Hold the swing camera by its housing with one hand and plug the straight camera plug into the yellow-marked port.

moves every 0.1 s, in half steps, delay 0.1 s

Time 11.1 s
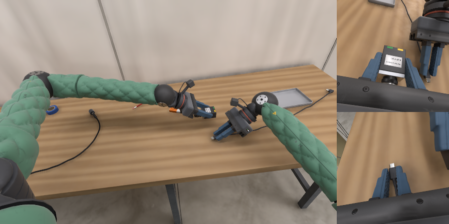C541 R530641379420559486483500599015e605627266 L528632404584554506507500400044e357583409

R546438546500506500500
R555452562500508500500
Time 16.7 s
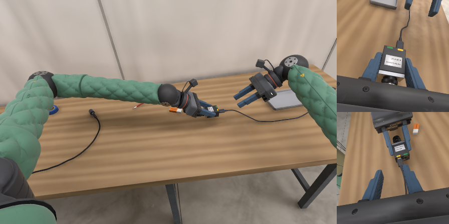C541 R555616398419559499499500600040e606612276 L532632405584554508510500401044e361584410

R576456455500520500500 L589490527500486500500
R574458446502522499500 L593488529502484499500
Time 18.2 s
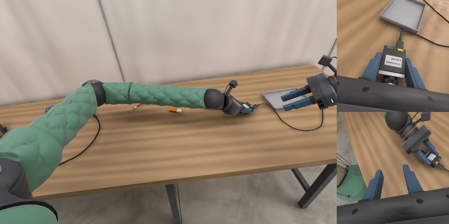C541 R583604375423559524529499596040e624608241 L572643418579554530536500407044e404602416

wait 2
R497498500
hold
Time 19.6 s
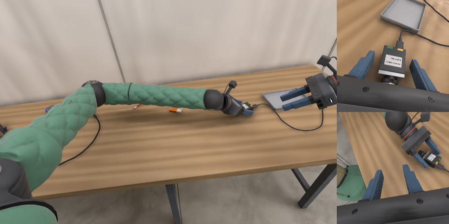C541 R582604376423559524529499596040e624608241 L572644419579554530536500407072e403603415

L487450492
L475422489
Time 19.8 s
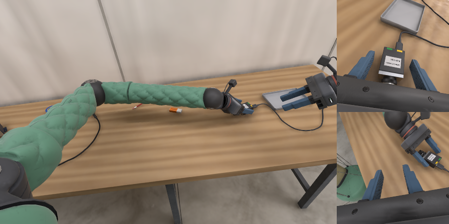C541 R582604376423559524529499596040e624608241 L571639418579554530536500407072e402600416

L463402483
R499496498 L454396481
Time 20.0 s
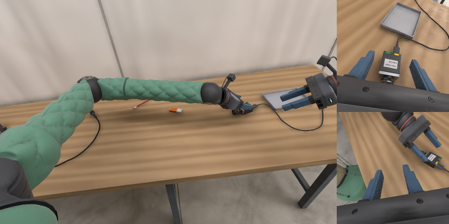C541 R582604376423559524529499596040e624608241 L567629417579553530536500407072e398595417

L454402481
L472438488
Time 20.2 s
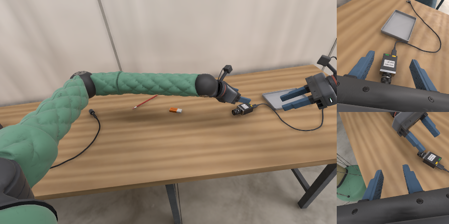C541 R582604376423559524529499596040e624608241 L563621415579553530536500407072e396592417

hold
hold
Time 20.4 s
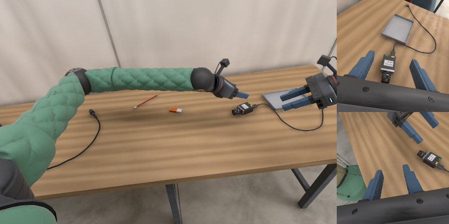C541 R582604375423559524529499596040e624608241 L561616414579553530535500407072e393588418

R500498497
hold
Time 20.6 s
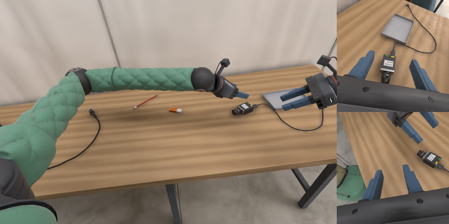C541 R582604376423559524529500596040e624608241 L561617414579554530535500407072e393588418

hold
R499496498
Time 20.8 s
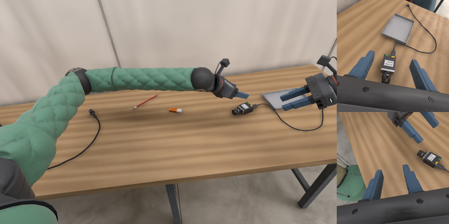C541 R582604376423559524529499596040e624608241 L561616415579554530536500407072e393588418

hold
hold
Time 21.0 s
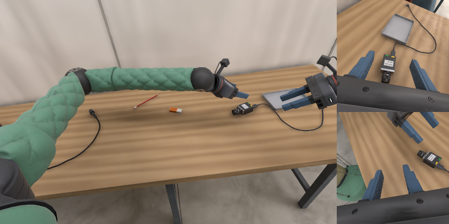C541 R582604376423559524529499596040e624608241 L561616414579554530535500407072e393588418

hold
hold
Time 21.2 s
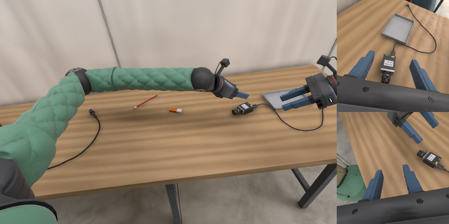C541 R582604376423559524529499596040e624608241 L561616414579554530535500407072e393588418

hold
hold
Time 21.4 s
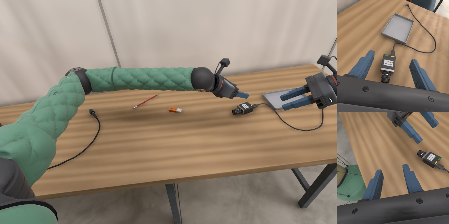C541 R582604376423559524529499596040e624608241 L561616414579554530535500406072e393588418

hold
hold
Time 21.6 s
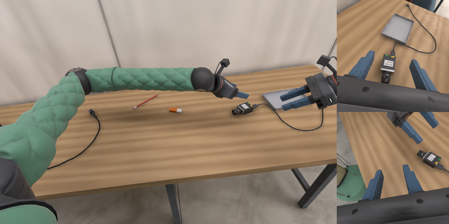C541 R582604376423559524529499596040e624608241 L561616414579554530535500406072e393588418

done
